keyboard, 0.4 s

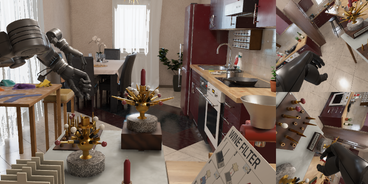R -217 260 1153, 51 61 -60, 58 27 77, 8, tips 15 30 124, 15 64 126, 7 43 72, -10 41 66, -21 39 59. L -332 208 1578, 9 100 1, -99 9 -9, 26, tips 15 -26 125, 21 -67 125, 4 -67 125, -12 -67 122, -28 -70 109. Base. Camera 1391, 0 20 98, 100 -2 0

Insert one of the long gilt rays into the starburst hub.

R> a24 f55 w47 i11 q8 j1 middle 0 1 1 L> x1
